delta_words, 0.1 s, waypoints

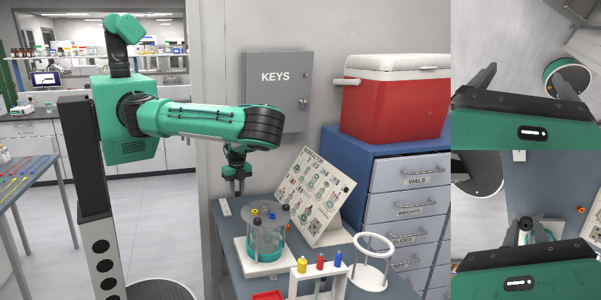R 37 554 998, 1 100 0, 93 0 36, 27. L -284 606 1827, 0 100 0, 44 0 -90, 110. Base. Camera 736, -1 35 94, 100 2 0

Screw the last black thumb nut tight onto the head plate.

R right 10 up 20 near 30 ccw 10 close 27 L up 1 near 1 tipaway 0
